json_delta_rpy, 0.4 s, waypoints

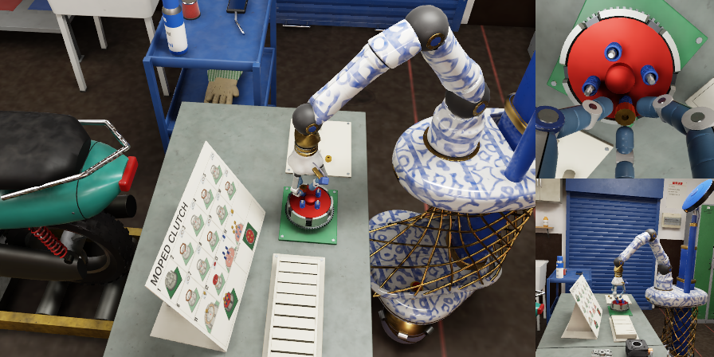R 511 84 105, 0 -1 -100, 98 -19 0, 26, tips 0 -21 146, 18 11 146, -18 11 146. Base. Camera 735 972 1212, -9 -64 -76, -99 15 -1

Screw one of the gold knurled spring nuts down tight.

{"arm": {"position": {"x": 0.0, "y": 0.1, "z": -1.5}, "rotation": {"roll": 0.0, "pitch": 0.0, "yaw": -1.4}, "grip": 0.13, "thumb": {"thumb_x": 0.0, "thumb_y": 4.0, "thumb_z": 0.0}, "index": {"index_x": -3.0, "index_y": -2.0, "index_z": 0.0}, "middle": {"middle_x": 4.0, "middle_y": -2.0, "middle_z": 0.0}}, "base": {"forward": -0.2, "left": 0.0, "turn_left": 0.0}}
